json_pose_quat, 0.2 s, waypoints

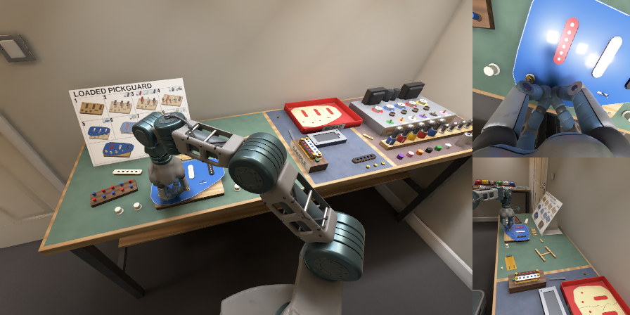R 452 352 45, 0 0 -100, -23 -97 0, 1, tips 0 -12 156, 9 0 155, 0 9 155, -11 0 156. Base. Head -3 44. Camera 21 158 615, 72 -3 -69, -5 -100 0
{"arm": {"position": [0.452, 0.352, 0.045], "rotation": [0.002, -0.993, 0.118, 0.000], "gripper": 0.001, "thumb": [0.000, -0.012, 0.156], "index": [0.009, 0.000, 0.155], "middle": [0.000, 0.009, 0.155], "ring": [-0.011, 0.000, 0.156]}, "base": [0.000, 0.000, 0.000], "head": [-0.046, 0.767]}

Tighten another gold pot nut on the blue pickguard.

{"arm": {"position": [0.454, 0.353, 0.042], "rotation": [0.000, -0.993, 0.121, 0.001], "gripper": 0.005, "thumb": [0.000, -0.015, 0.156], "index": [0.012, 0.000, 0.155], "middle": [0.000, 0.012, 0.155], "ring": [-0.014, 0.000, 0.156]}, "head": [-0.045, 0.768]}
